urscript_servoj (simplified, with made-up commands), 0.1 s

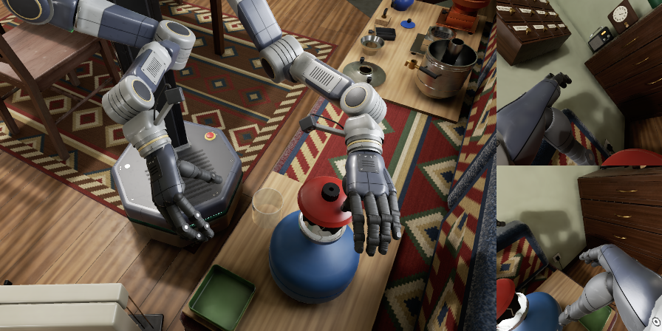R joints -62 63 78 96 -28 -60 15, 619 -52 413, 39 59 -71, 83 -55 0, 96, tips 15 -12 123, 21 106 124, 4 106 125, -13 107 122, -28 104 102. L joints 13 58 -16 45 65 -44 -52, 782 139 416, 50 -33 -80, -67 43 -60, 96, tips 15 36 106, 21 -130 107, 4 -130 108, -13 -131 104, -31 -125 83. Torso joints 415. Base. Camera 973 -149 976, -56 27 -78, 45 89 -1
right: servoj([-1.0776, 1.1045, 1.3578, 1.6797, -0.4868, -1.0461, 0.2642])
right: rq_move(0)
right: set_thumb([0.015, -0.012, 0.123])
right: set_index([0.021, 0.106, 0.124])
right: set_middle([0.004, 0.106, 0.125])
right: set_ring([-0.013, 0.107, 0.122])
right: set_little([-0.028, 0.104, 0.102])
left: servoj([0.2203, 1.0143, -0.2832, 0.7886, 1.1374, -0.7612, -0.9119])
left: rq_move(0)
left: set_thumb([0.015, 0.036, 0.106])
left: set_index([0.021, -0.130, 0.107])
left: set_middle([0.004, -0.130, 0.108])
left: set_ring([-0.013, -0.131, 0.104])
left: set_little([-0.031, -0.125, 0.083])
set_torso([0.415])
set_base([0.000, 0.000, 0.0000])

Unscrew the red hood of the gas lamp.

right: servoj([-1.0781, 1.1052, 1.3573, 1.6832, -0.4864, -1.0491, 0.2630])
left: servoj([0.2998, 1.0127, -0.3278, 0.8742, 1.0555, -0.9082, -0.8062])
left: set_thumb([0.012, 0.041, 0.101])
set_base([0.000, 0.000, 0.0010])
